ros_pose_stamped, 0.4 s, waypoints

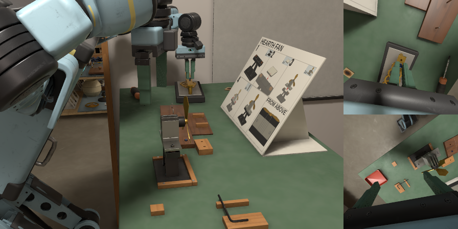R 345 -342 255, 0 0 -100, 34 94 0, 110. L 542 345 107, 0 0 -100, -100 2 0, 8. Base. Camera 295 -996 440, 12 93 -34, 99 -13 -2
right_pose: {position: {x: 0.3449, y: -0.3419, z: 0.2548}, orientation: {x: -0.172, y: -0.985, z: -0.002, w: 0.003}}
right_gripper: {position: 0.1100}
left_pose: {position: {x: 0.5421, y: 0.3446, z: 0.1075}, orientation: {x: 0.701, y: -0.713, z: 0.001, w: 0.000}}
left_gripper: {position: 0.0079}
base: {forward: 0.0000, left: 0.0000, turn_left: 0.000}

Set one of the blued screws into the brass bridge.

right_pose: {position: {x: 0.3445, y: -0.3419, z: 0.2549}, orientation: {x: -0.172, y: -0.985, z: -0.002, w: 0.003}}
left_pose: {position: {x: 0.5419, y: 0.3404, z: 0.1034}, orientation: {x: 0.700, y: -0.714, z: 0.002, w: 0.000}}
left_gripper: {position: 0.0000}
